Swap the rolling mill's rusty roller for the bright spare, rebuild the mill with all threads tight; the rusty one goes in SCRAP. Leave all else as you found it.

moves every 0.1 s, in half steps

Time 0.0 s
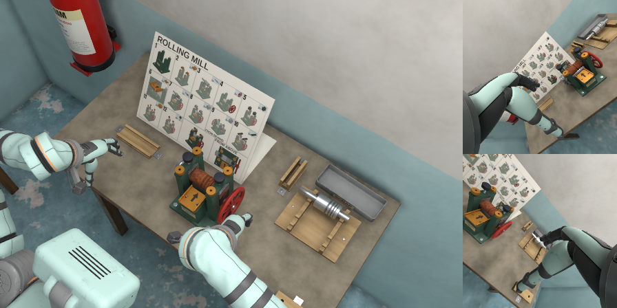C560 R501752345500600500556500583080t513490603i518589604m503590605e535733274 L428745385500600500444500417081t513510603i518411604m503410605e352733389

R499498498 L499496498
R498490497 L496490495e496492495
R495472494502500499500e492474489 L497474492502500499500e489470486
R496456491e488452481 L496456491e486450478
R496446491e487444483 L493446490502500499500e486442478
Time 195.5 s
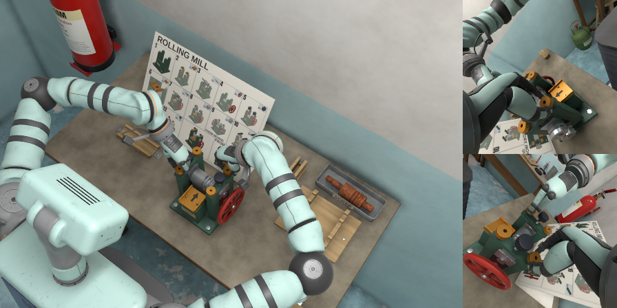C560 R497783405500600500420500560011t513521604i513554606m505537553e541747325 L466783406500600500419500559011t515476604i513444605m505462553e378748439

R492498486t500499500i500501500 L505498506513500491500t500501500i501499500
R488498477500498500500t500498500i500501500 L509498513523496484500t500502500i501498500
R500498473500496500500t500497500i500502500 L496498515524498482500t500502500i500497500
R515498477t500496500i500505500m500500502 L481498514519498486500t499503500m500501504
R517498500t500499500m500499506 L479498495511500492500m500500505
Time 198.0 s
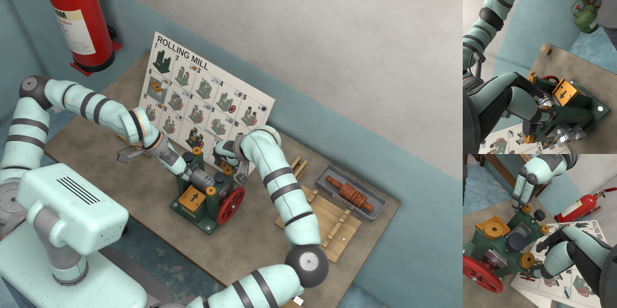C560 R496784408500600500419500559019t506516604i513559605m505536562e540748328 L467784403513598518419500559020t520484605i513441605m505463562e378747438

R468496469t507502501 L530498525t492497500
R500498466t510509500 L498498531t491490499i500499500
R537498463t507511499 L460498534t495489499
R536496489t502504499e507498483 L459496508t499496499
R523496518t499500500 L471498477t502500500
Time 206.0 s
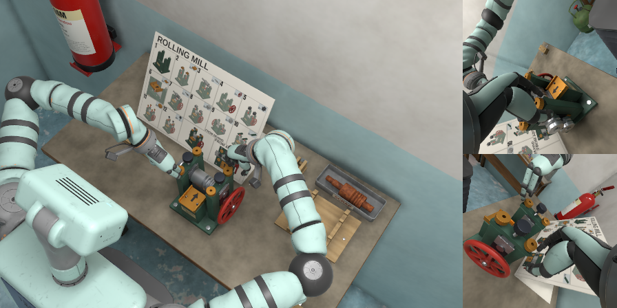C560 R502785408499600499419500559017t513519604i512561605m505536562e540748326 L461784402513597518419500559018t513481604i513439606m505463562e371747438

R451496508i500499500 L546498489i500502500
R474498472 L524498527i499499500
R471496464 L525494531
R466496470 L530492525t491498500
R498498467t509509500 L510494525492500503500t490493499i500499500
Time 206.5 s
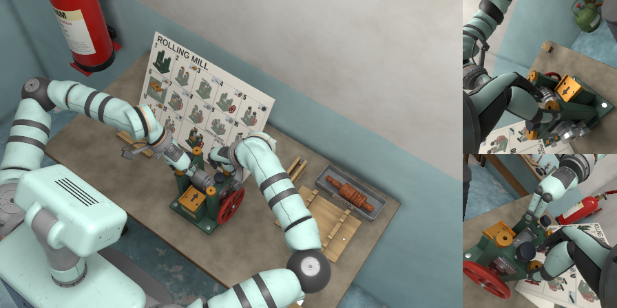C560 R492784405500600500419500559025t510511605i512560605m505536562e540747326 L470784405512598518419500558028t523493605i513441605m505463562e380748438

R541500465t506511499 L485498523484500509500t488487499
R543500488t501504500 L476500505477500516500t494491498
R519496516t499500500 L481500487476496518500t498498500
R499496523 L488500487483470510500t501501500
R491498519502496499500 L495498496494444505500
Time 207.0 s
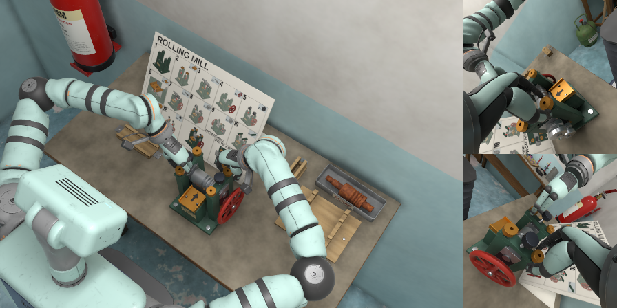C560 R498784404499600500419500559017t513519604i513562605m505536562e541748324 L466785406501600500413500550016t511481604i513440605m505463562e377747438

R491498509500470500500i499497500 L500498500500432500500
R496496501500444500500i500499500 L500496497502434499500
R499496498500432500500 L499496496499460498500
R498496497500436500500
R497498500502460499500 L498498497500498500500
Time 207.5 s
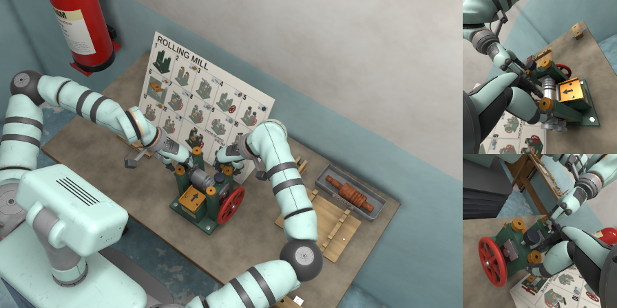C560 R497784405499600500401499515017t513519604i513560605m505536562e536751334 L466785406501600500400501509018t512482604i513440605m505463562e375741438

hold
R499496496500498500500
R499496496 L500496497
L499496498
Rt499502500i500498500 Lt500498500i500503500
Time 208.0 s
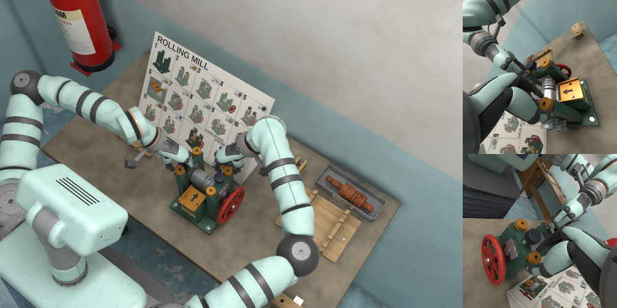C560 R497784405499600500400499509017t513519604i513560605m505536562e535751336 L466784406500600500400500508018t512482604i513440605m505463562e375740437

Rt499504500i500495500 Lt500496500i500505500
Li500505500
Rt500504500i500495500 Lt500496500i500505500
Rt500499500i500495500 Lt501500500i500501500
Rt501505499i501495499 Lt501491498i501510497m500500499
Rt501515496i502486495m500500498 Lt502482494i503519493m500500497
Rt503524492i504478491m500500497 Lt502475491i504525489
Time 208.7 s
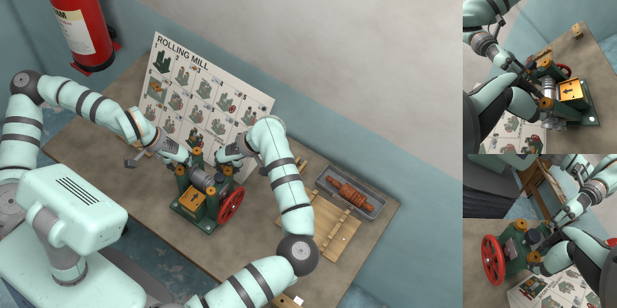C560 R497784405499600500400499509010t512522604i513555605m505536562e535751336 L466785406500600500400500508011t512477604i513445605m506463561e375740437

R499498496500506500500t503525491i504477490e502494496 L499498498500506500500i504524490m500500497
R499498496500536500500t503525491i504476490m500500497 L498498497500536500500t503476491m500500497
R499496496499568498500m500500497 L499496496501568502500i501524490
R500496497500582500500 L499496496500582500500m500500497
R500498497502586499500t507525491m500500497 L499498496500586500500
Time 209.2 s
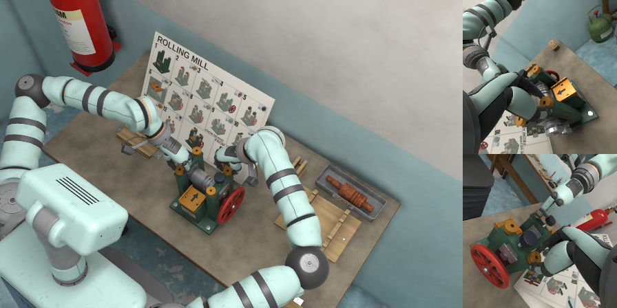C560 R497785405500600500413500550009t509523604i513554605m505536557e540748327 L466785406500600500413500549009t516476604i513446605m506463557e377746438

R500498497500586500500 L499498498500586500500
R499496496501580502500 L498496497500580500500t497478492m500500498
R499496496503550500500t511524491i504477490m500500498 L498496494500550500500t494479492m500500498
hold
R496496495500504500500t513523491m500501498
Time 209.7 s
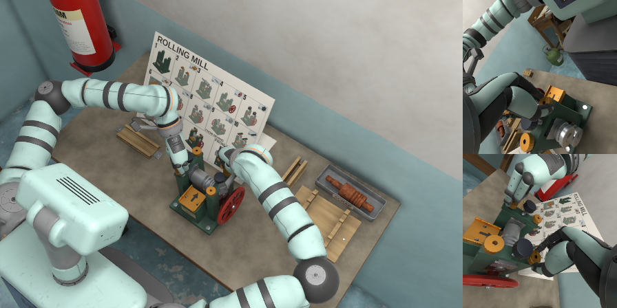C560 R497785405500600501451499587007t505525603i515554605m505536554e542741319 L466785406500600499451501587008t519475604i513446605m506463554e386751438

R498496497 L500498500t493479492i505525489m500499499
Rt515523491m500501499 L500498500502500499500
Lt492479492
hold
Rt512517494i501482493 Lt494484495i504520493
Rt505506499i500494498 Lt497494498i501507498
R496496495499498498500t500499500i500501500 L500496500501498502500t500501500i500499500
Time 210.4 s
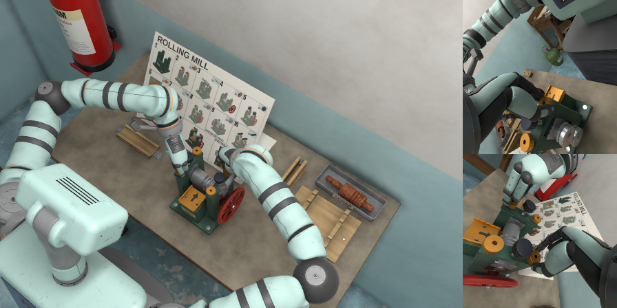C560 R497785405499600501452499588008t506525603i515554605m505538553e542741319 L466785406501600499451501587009t519475604i514445606m506462553e386752438

Rt500499500i500501500 Lt500501500i499499500
R498496497500498500500t500498500i500501500 L499498498500496500500t500502500i500499500
R499498498500474500500t501498500i500501500 L499498498502472499500t499502500i500498500
R499498498500448500500t502493500i500505500m500500502 L499498498502448499500t498506500i500495500m500500501
R497498500500438500500t504493501i499507500m500499505 L499498498500438500500t495507500i500494499m500501505
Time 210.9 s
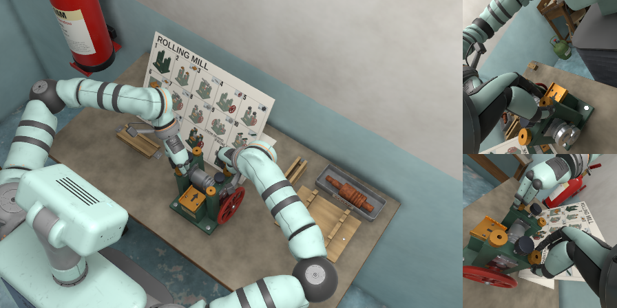C560 R497785405500600500435500576014t506521603i515558606m505538553e542744321 L466785406500600500434500575014t519479604i513441606m506462553e382750439

R497498500500436500500t505495501i498505500m500498506 L499496498500434500500t495505501i500496500m500502506
R499496498500434500500t505498501i498501500m500499506 L499496498500434500500t495502501m500501506
R499496498500438500500m500500505 L499496498499440498500m500500505
R499498498500462500500t502500500e486504528 L498496497499464498500
hold
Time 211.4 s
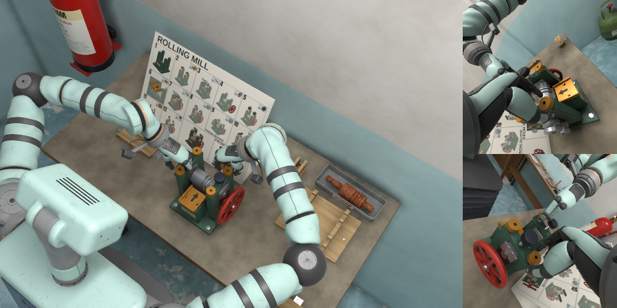C560 R497785405499600500405499531020t511516604i513562606m505536561e538749331 L466785406500600500405500531021t513484605i512437606m506464561e375743438

Rt501500500 L499496498500498500500
hold
hold
Rt501503500i500496500 Lt499496500i500504500
Rt501505500i500494500 Lt499494500i500506500
Rt500505500i500494500 Lt499494500i500506500
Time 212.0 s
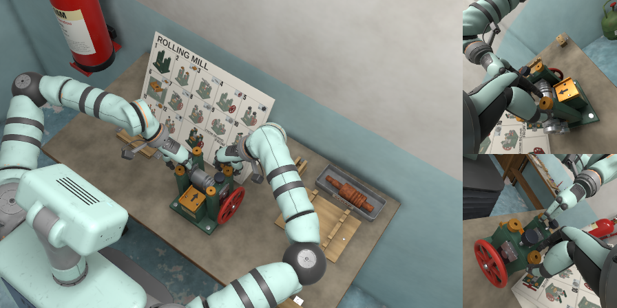C560 R497785405500600500405500531017t513518604i513559606m505536562e538749331 L466784406500600500405500530016t513481605i513440606m506463562e375743438

Rt500504500i500494500 Lt500494500i500506500
Rt500504500i500494500 Lt500497500i500506500
Rt500499500i500498499 Lt501496499i501504499
Rt500507498i501491497 Lt501489497i502511497m500500499
Rt501516495i502483494m500500498 Lt502482494i503517494m500500497
R500496497500504500500t502521493i504478492m500500497 L500498497500506500500t502480493i503520493
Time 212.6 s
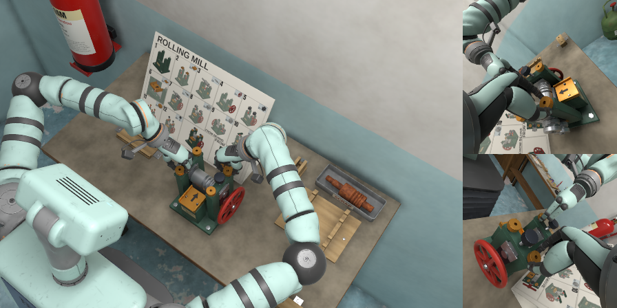C560 R497785405500600500405500531010t513522604i513554605m506537562e538749331 L466785406500600500405500530010t512477605i513445606m506463561e375743438

R499496496500532500500i504479492 L499498496500532500500t502479493i503521492m500500497
R499496496500562500500m500500497 L499496496500560500500t502478492i504522491m500500497
R499496496500572500500t503520493m500500497 L499498496500572500500
R499496496502570499500 L499498496502570499500m500500497
R499496498502544499500t508520494m500500497 L498496497502544499500t498480493i500521492
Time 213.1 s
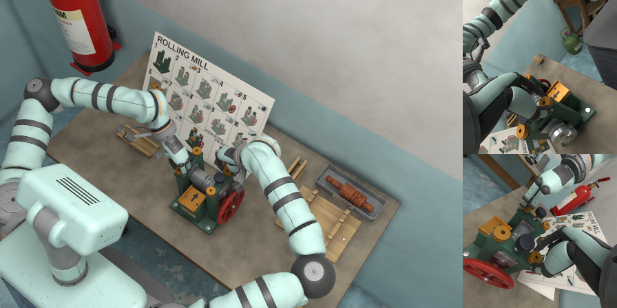C560 R497785405500600500432500573008t507524603i517553605m506537557e542744322 L466785406500600500432500573008t516476604i518447605m506463556e381750439

Lt498479492i498521491m500500498
Rt513520494m500500498 Lm500500498
R500496497 Li501521492
Rt514520493i499480491m500501498 L500498500500500500500m500499498
Rt515520493
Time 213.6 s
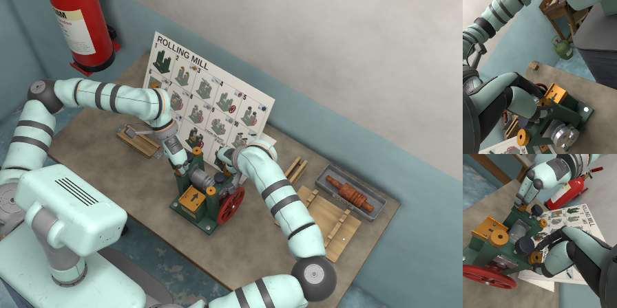C560 R497785405500600500436500577008t506524603i515553605m506537554e542743321 L465785405501600499437501578008t516475604i513446605m506463553e382750439

hold
Rt513521493i503480493
Lt497479492
Rt508514496i502487496 Lt498486496i502515495
Rt502503499i501496499 L504496502503496500500t499497499i500503499
Rt500499500i500500499 Lt500501500i500499500
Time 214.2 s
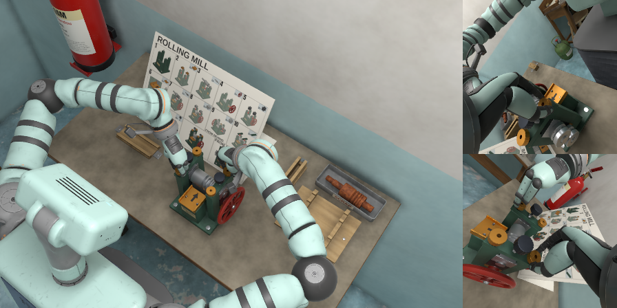C560 R497785405500600500437500577010t509523604i513555605m506538553e542743321 L465785405500600499437501578010t516476605i513446605m506462553e382750439

Rt500498500i500501500 L502498503t500501500i500498500
Rt501498500i500501500 Lt499501500i500498500
Rt501498500i500501500 Lt499502500i500498500
R499492498t502494500i500506499m500499502 L500492500t498506500i500494500m500501502
R499478498t502494501i500508500m500500505 L499474498t497508500i500493500m500501506
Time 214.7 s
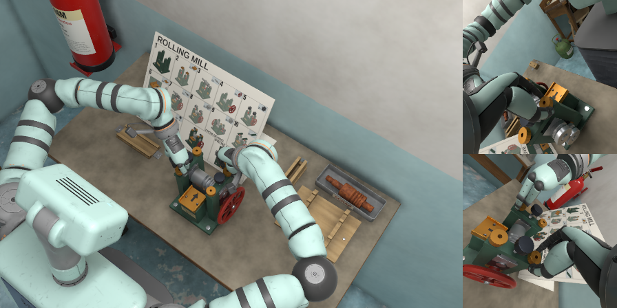C560 R497784405500600500437500578015t509520604i512558605m506537553e542743321 L466784406500600500436500577015t516480605i513441606m506462553e382750439

R499462498t502495501i500506500m500500505 L499456498t497506500i500495500m500501507
R498448497500498500500t502498500m500500505 L499442498500496500500t498503500m499501506
R496442495500494500500m500500505 L500440500500490500500m499500504
R495454494500486500500m500499504 L502456503500478500500
R493470490500478500500t501500500 L505476506500466500500m500499502
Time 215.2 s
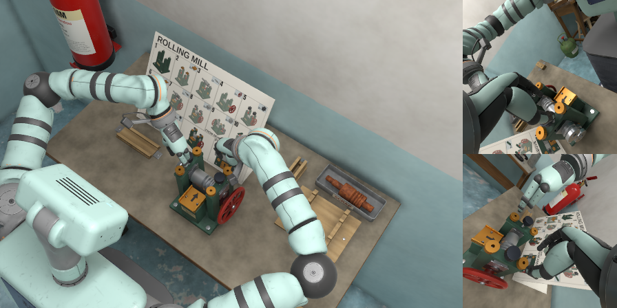C560 R497772404500600500433500574022t512515604i512564605m506537561e541738322 L466771406500600500429500571023t513486605i513436606m505464561e382742438

R491484487500468500500 L507490510500456500500
R488492487500460500500 L508496511500448500500m500500501
R485496483500454500500 L509496513502446499500
R487496482500452500500 L508496511502446499500
R487496482498454501500 L508496511500444500500
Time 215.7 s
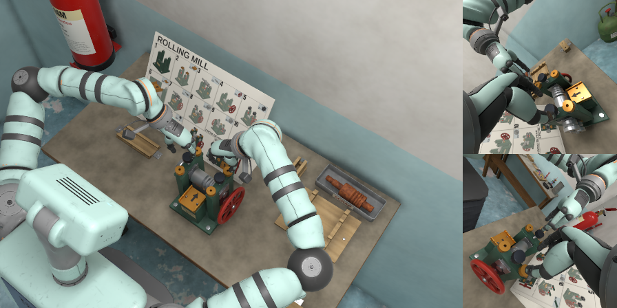C560 R494770401500600500410500543022t512515604i512564605m506536562e539741326 L469770410500600500405500530023t513486605i513436606m505463562e377735436

R488498484498458501500 L508496511499446498500
R491502487500466500500 L507498510499454498500
R493510490500476500500 L505504506500464500500
R497526492500486500500 L502522503500476500500
R498540494500492500500 L501536502502488499500
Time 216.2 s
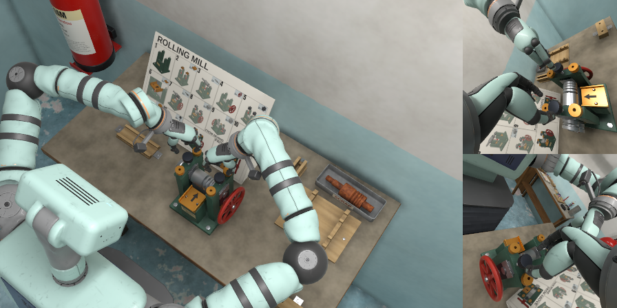C560 R492773398499600500401499516022t512515604i512564605m506536562e538745330 L471773413500600500400500491023t513486605i513436606m505464562e377731435

R498538497e501518502 L500540500
R499528498 L499532498500498500500
L498516497
R498500497
hold
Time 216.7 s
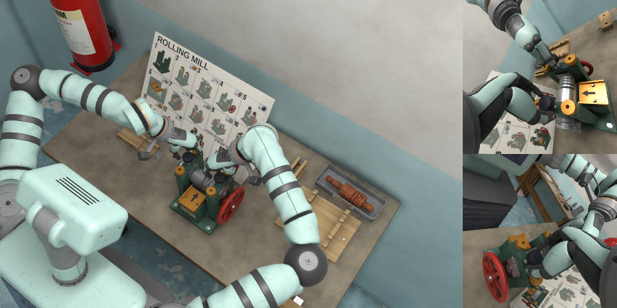C560 R492780398499600500401499514022t512515604i512564605m506536562e539748330 L471780413500600500401500489023t513486605i513436606m505464562e378734436

hold
R499498498t500503500i500496500 L499498498t500496500i500505500
Rt500504500i500495500 Lt500495500i500506500
Rt500504500i500495500 Lt500495500i500506500
Rt500504500i500495500 Lt500495500i500506500
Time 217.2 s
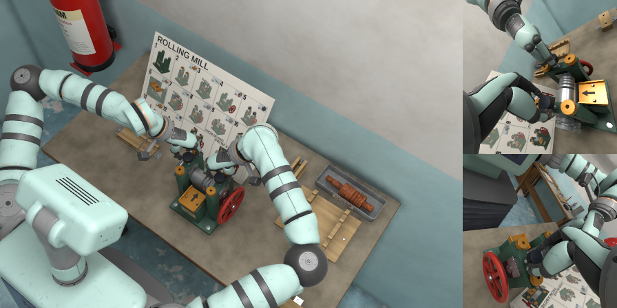C560 R492780398499600500401499514016t513519604i512559605m506536562e539748330 L471780413500600500401500489016t513481605i513442606m505464562e378734436

Rt500504500i500495500 Lt499495500i500506500
Ri500495500 Lt499500500i500506500
Rt500501500i500498500 Lt500493498i501508498m500500499
Rt501510498i502489497m500500499 Lt502483495i503517494m500500498
Rt502519494i503480493m500500497 Lt502474491i504525489m500500497
Rt502525491i504476490 Lt503474491
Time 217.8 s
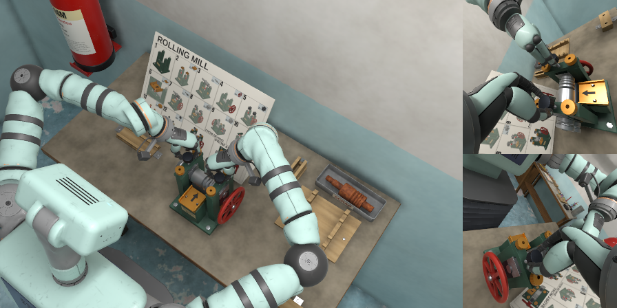C560 R492780398499600500401499514012t513521604i512555605m506536560e539748330 L471780413500600500401500489012t512479604i516445606m505463560e378734436

R498496497500510500500m500500497 L498498497500510500500t503474491i503525489m500500497
R498496497500540500500t502525491i504476490m500500497 L499498496500540500500
R499496498500566497500 L498496497501566502500t506474491m500500497
R499498498502574499500t504524491m500500497 L497498500500576500500
R498496497500576500500 L499498498500576500500
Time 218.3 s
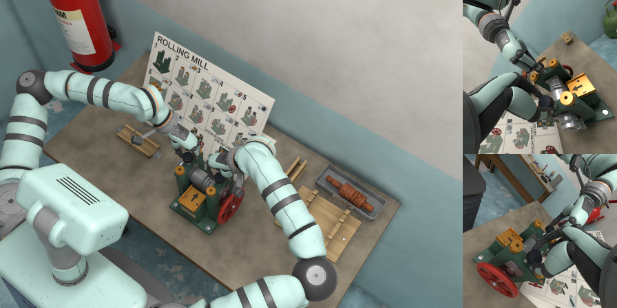C560 R492780398500600500420500560009t507523603i522554605m506536556e542745321 L471780413500600500407500538012t515478605i512445605m505463556e378740437

R496496495500578500500t510524492i496477490m500500497 L499496498500576500500t502474491m500500498
R498496497500578500500t513523492 L496498498499578498500
R498496497500578500500 L496498498499578498500t499475490m500500498
R502496499502568499500t514525491i503476490m500501499 L498498497502568499500
R500496497502540499500 L498498497502540499500t497477491m500499498
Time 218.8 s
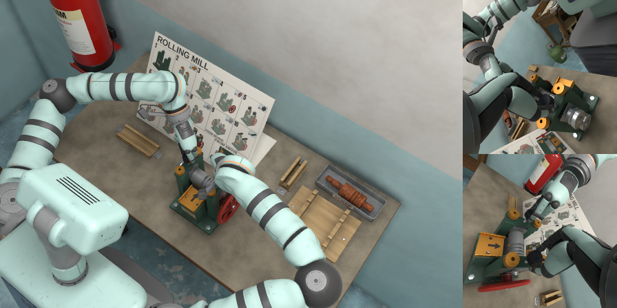C560 R492780398500600500474500596011t508522604i512555605m506537553e542734315 L472780413501600499451501587010t519477604i512444605m505463554e390748437

hold
L495496496t494477492i505527489
hold
R498496497t513525491i504477491 L498496497500500500500
Lt493477491
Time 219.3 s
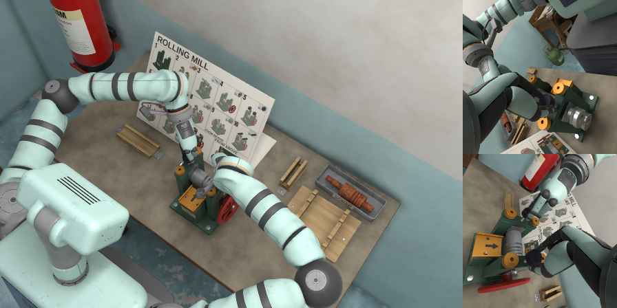C560 R493780398500600500476500597011t509522604i515555605m506537553e542733315 L472780413501600499453501588011t519477604i512445605m505462553e391749437

hold
Rt513525491i502475490
Lt492476491
Rt511521493i501478492 Lt493479493i504523491
Rt505509498i502491498 L495496496t497491498i502510497
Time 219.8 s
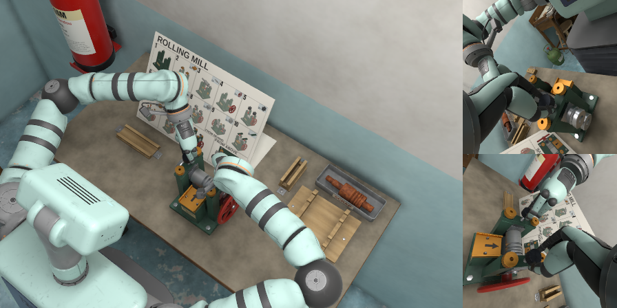C560 R493780398500600500476500597011t510522604i512555605m506537553e542733315 L472780413501600499452501588012t518477604i512444605m505463553e391749437

R494496495500498500500t501500500i503500500 L495498496501500502500t501500500i500499500
Rt501499500i503501500 Lt500501500
Rt501498500i502501500 Lt500502500i500499500
R495498496500472500500t501498500i501501500 L496496498500478500500t499502500i500499500
R496498498500434500500t501495500i501503500 L497498500500450500500t500504500i501496500
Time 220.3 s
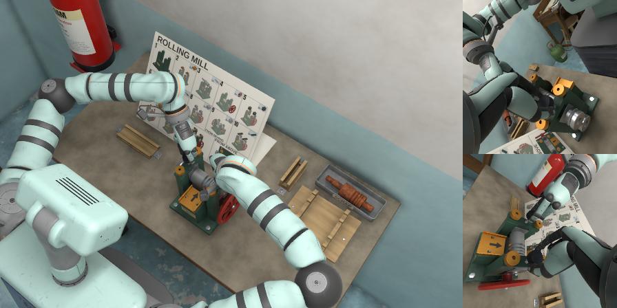C560 R492780397500600500460500592016t510520604i515559606m506537553e542735315 L471780413500600500441500581016t518480605i512441606m505462553e389748437

R499498498500416500500t502493500i500507500m500499504 L497498500500436500500t497506500i500493500m500501504
R500498500500412500500t502495500i498506499m500500505 L499496498502434499500t496505500i500494500m500500505
R500498500500412500500i498503499m500500506 L499496498502434499500t496503500i500497500m500499506
R497498500500414500500i498500500m500500505 L499496498499436498500t497501500m500500505
R496496498501442502500m499500504 L499496498499458498500m500500504
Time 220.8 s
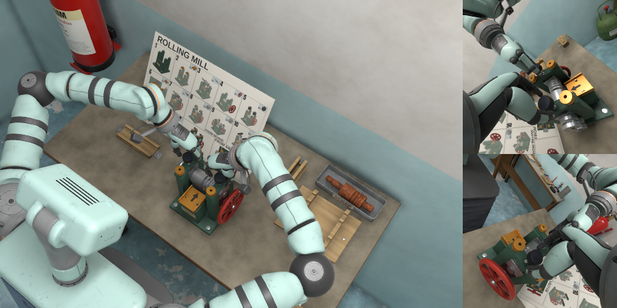C560 R492780398499600500406499535023t512514604i513564605m506537560e541746324 L471780413500600500406500534024t514486605i512435606m505463560e379742438

R496496498500478500500t501500500 L497496500499484498500m500501503
Rm500500502 Lt499500500
R500498497500500500500m500500501
Lm500500501
Rt500501501i500497500 Lt500498500i500503500
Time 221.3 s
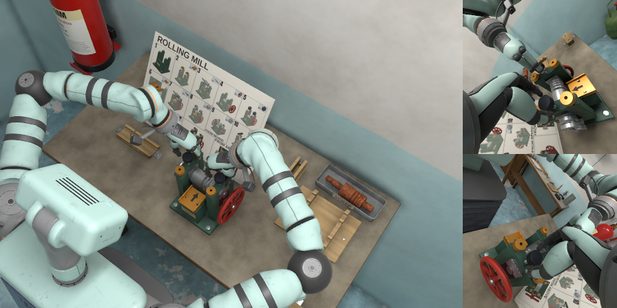C560 R492780398499600500405499531023t513514604i513564606m505537562e540747326 L471780413501600500405501530024t513486605i513435606m505464562e378741438

Rt500505501i500494500 Lt500495500i500507500
Rt500505500 Lt500495500
Rt500506500i500494500 Lt500495500i500507500
Rt500505500i500494500 Lt500495500i500507500
Rt500505500i500494500 Li500507500
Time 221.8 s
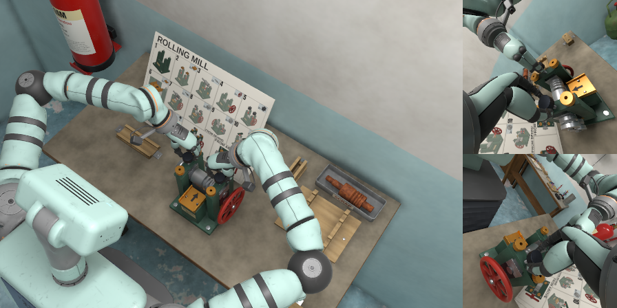C560 R492780398499600500405499531014t513520605i513557606m505537562e540747326 L471780413501600500405501530014t513480605i512443606m505464562e378741438

Rt500503499i500496499 Lt500498500i501505499
Rt501511497i502488496m500500498 Lt501490497i502512496m500500498
Rt502519494i503481493m500500497 Lt501482494i503520492m500500497
Rt502522493i503478492 Lt502478493i504523491
R499496498502502499500i503478492m500500497 L498496497501502502500m500500497
R499496498500526497500 L498496497501526502500m500500497
R499496498499556498500m500500497 L496498495500556500500
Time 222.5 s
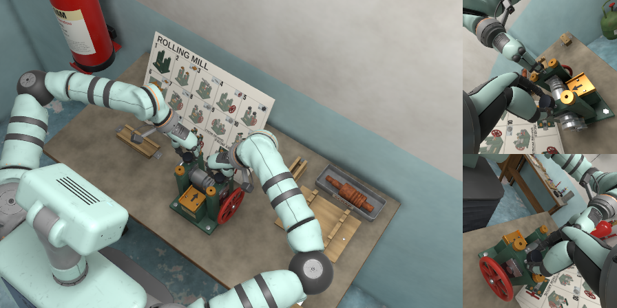C560 R492780398500600500408500539012t513522604i515555606m505537558e541746324 L471780414500600500407500538012t515478604i517445606m505463558e379742438

R498496497500572500500t502521493i501478491 L496498495500572500500m500500497
R498496497500574500500 L496498495500576500500
R499496498501550502500t508521493m500500498 L496496495500552500500
L497498500500520500500t495480493m500500498
Rt515521493m500500498
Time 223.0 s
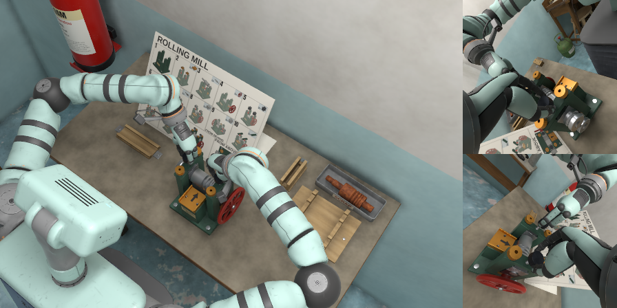C560 R491780397499600500436499577010t504522603i515554605m505537555e543741317 L471780413500600500436500577010t518477604i518445606m505463555e387748438

hold
R500498500500500500500t517522493i502480492m500501498 Lt496481494m500499498
hold
hold
Rt517522493i499479492
hold
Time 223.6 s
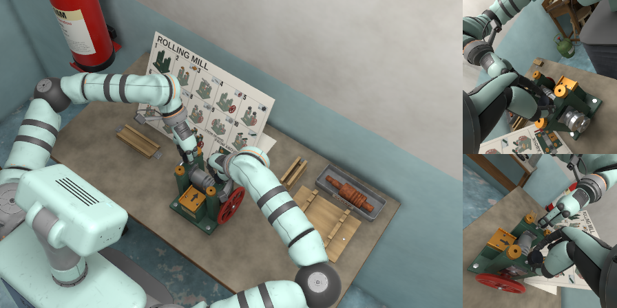C560 R492780398499600500436499577011t506522603i517554605m505538553e543741317 L471780413500600500436500577011t518477604i518445606m505462552e387748438

R499498498500500500500
hold
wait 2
R500496500t514519494i500480492 Lt496484495
R500496500500504497500t507508499i499492498 L498498501500498500500t498493499i499508498
R500496500500506497500t500499500i501500500 L498498501500500500500t500501500i500499500
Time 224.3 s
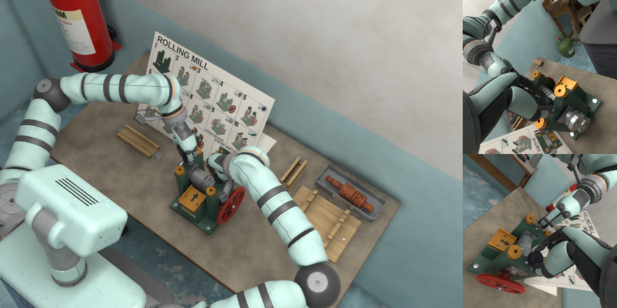C560 R492780398499600500435500576012t506522604i515554605m505538553e543741317 L471780413500600500436500577012t518478604i518445606m505462552e387748438

Ri501501500 L498498501500496500500t500501500
Rt501499500i501502500 L500498500500470500500t500502500i501499500
R502496499500500500500t500498500i500502500 L500498500501440502500t500502500i501499500
R499488498500500500500t501495500i500504500 L497496500502428499500t499505500i500496500m500500501
R498482497500502500500t504494500i499508499m500499504 L498496497500432497500t497506500i498493500m500501504
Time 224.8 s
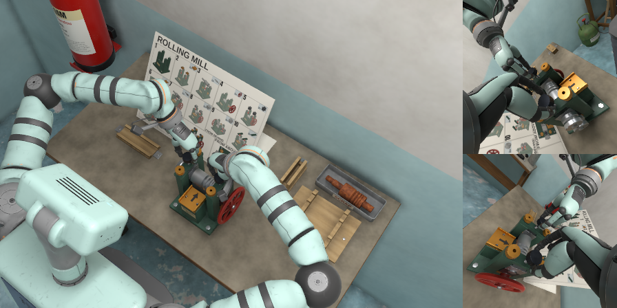C560 R492779398500600500436500577017t506519604i516558606m505538553e543740317 L471780413500600500412500548017t519481605i518441606m505462553e380744438

R498478497t505495501i497506500m500498506 L498494497499458498500t495505500i496494499m500502506
R499476498t505498501m500499507 Li496497499m500501506
R499484498m500500505 L499498498500498500500t497501500i497500499m500500505
Rm500501504 Lt498500500i498500500m500499504
Rt501500500 L499498498
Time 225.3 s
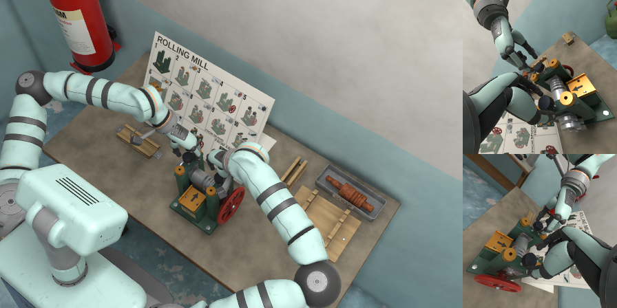C560 R492776398500600500437500578023t512514605i513564606m505536561e542738317 L471780413500600500405501530023t514486605i514436605m505464560e378741438

Lm500500502
Rt501500500 Lt499497500i499503500
Lt500495500i500505500
Lt500495500i500506500
Lt500495500i500506500
R499498498 Lt500496500i500506500
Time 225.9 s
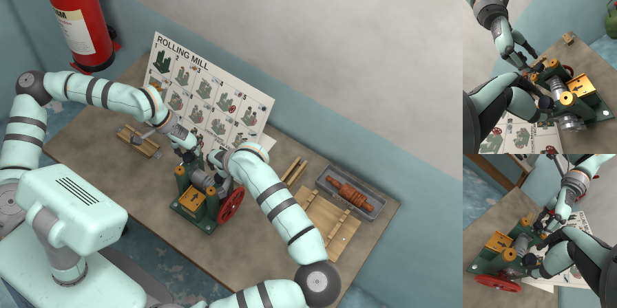C560 R492776398500600500437500578024t512514605i513564606m505537562e542738317 L471780413500600500405501530016t513481605i513441606m505464562e378741438

Lt500495500i500506500
Lt500496499i500505499
Lt501488497i502512496m500500498
Lt502480494i503520493m500500497
Lt502478493i503521492
L498496497500504500500t502478493i503522492m500500497
L499496498501532502500m500500497
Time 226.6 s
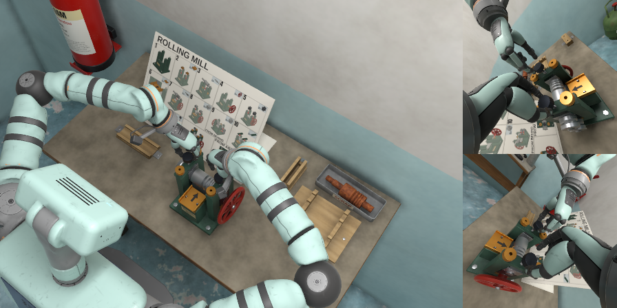C560 R492776398500600500437500578024t512514605i513564606m505537562e542738317 L471780413500600500406500535012t513478604i512444605m505463559e378741438

L499498498501560502500
L498498497500572500500m500500497
L498496497499570498500
L496496495499544498500t494480493m500500497
L496496495500516500500
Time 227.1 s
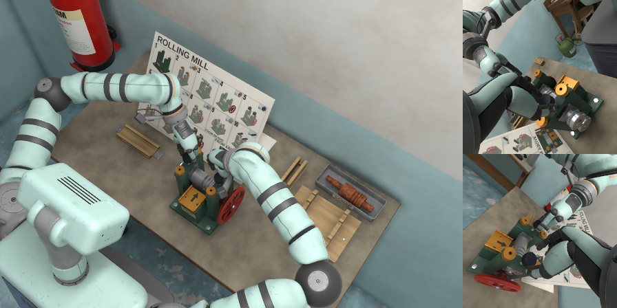C560 R492776398500600500437500578024t512514605i513564606m505537562e542738317 L472780413501600499436501577010t521476604i512444605m506463555e386748438

hold
Lt489480493i504523491m500499499
L498496497500500500500
hold
Lt488480493m500499499
